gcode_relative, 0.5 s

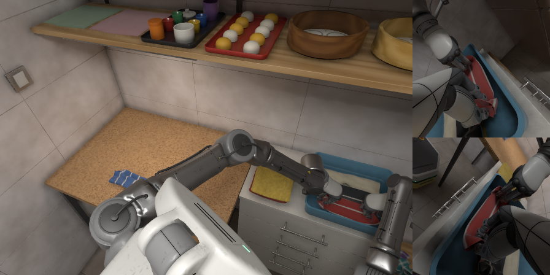R 736 -366 861, 28 -21 -94, -6 97 -24, 0, tips 18 44 133, 26 61 135, 6 60 135, -11 47 61. L 710 -184 862, 20 11 -97, -15 99 8, 0, tips 17 -40 134, 25 -55 136, 7 -56 136, -11 -46 60. Base. Camera -13 -111 1806, 59 41 -69, 52 -85 -5

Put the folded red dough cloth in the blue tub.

T1 G91 G1 X0.0 Y0.1 Z-30.8 A0.0 B0.0 C0.0 S0.0
T2 G91 G1 X0.0 Y0.6 Z-32.0 A0.0 B0.0 C0.0 S0.5
